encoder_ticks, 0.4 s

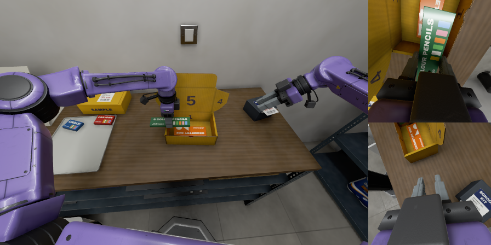R joints 117 54 62 75 -8 -89 -47, 587 -256 200, 5 65 -75, 100 -9 0, 26. L joints 117 30 62 93 -39 -93 -1, 526 123 118, 0 1 -100, -99 -13 0, 49. Torso joints 717. Base. Head 7 49. Camera 128 9 579, 65 8 -76, 12 -99 0
3382,2660,2750,2904,1955,1037,1508,26,3383,2393,2757,3101,1603,994,2036,49,717,0,0,2048,2127,2609

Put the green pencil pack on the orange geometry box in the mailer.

3381,2660,2750,2906,1954,1039,1507,26,3324,2201,2792,2913,1638,987,2039,48,718,0,0,2048,2127,2609
